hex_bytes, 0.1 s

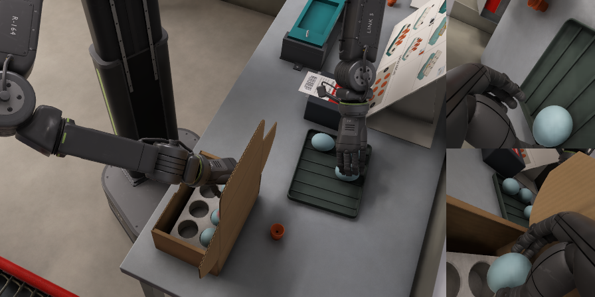R 20 898 534, 24 97 -8, 87 -18 45, 38, tips 13 12 105, 20 62 106, 5 63 105, -8 34 54, -18 33 48. L 294 916 619, 29 95 -10, 33 0 94, 53, tips 13 -6 104, 18 -72 106, 3 -72 105, -10 -72 102, -23 -75 92. Base. Camera 989, 0 82 58, 100 0 0

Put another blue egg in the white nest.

802805800800800800B6B800800800800800800800800800800800800800800800800800800800800800554800800800800800800800800800800800800800800800800800800
